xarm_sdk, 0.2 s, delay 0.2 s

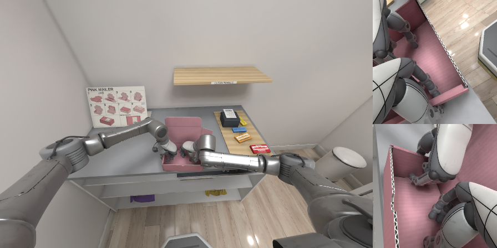R 555 -65 18, -2 0 -100, 74 68 -1, 32, tips 14 26 134, 25 73 135, 7 75 135, -11 43 70. L 556 66 25, 0 43 -90, 1 90 43, 0, tips 17 -38 131, 22 -61 134, 7 -48 70, -11 -46 62. Base. Head -7 42. Camera 137 -10 681, 73 -9 -68, -12 -99 0
right.set_servo_cartesian([554.6, -65.3, 18.4, -179.4, -0.7, 132.6])
right.set_gripper_position(263)
right.move_thumb(14.5, 25.7, 134.2)
right.move_index(25.2, 73.0, 134.9)
right.move_middle(6.6, 75.1, 134.6)
right.move_ring(-10.8, 43.2, 70.4)
left.set_servo_cartesian([556.1, 66.0, 25.1, 154.2, -0.1, 179.2])
left.set_gripper_position(0)
left.move_thumb(16.8, -38.4, 131.5)
left.move_index(22.2, -61.1, 133.6)
left.move_middle(7.2, -47.9, 70.0)
left.move_ring(-10.9, -46.2, 62.3)
base.move(0.0, 0.0, 0.0)
head.move(-6.9, 42.3)

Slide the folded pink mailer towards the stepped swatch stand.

right.set_servo_cartesian([616.5, -88.7, 13.8, -179.7, -0.3, 132.1])
right.move_thumb(14.3, 27.8, 133.3)
right.move_index(25.3, 74.5, 135.4)
right.move_middle(6.6, 75.3, 134.7)
right.move_ring(-10.8, 43.2, 70.5)
left.set_servo_cartesian([614.3, 44.2, 24.5, 153.9, 0.0, 180.8])
left.move_thumb(18.6, -59.2, 123.8)
left.move_index(22.0, -37.2, 122.3)
left.move_middle(7.2, -48.6, 68.9)
left.move_ring(-10.9, -46.7, 61.4)
head.move(-6.7, 42.4)
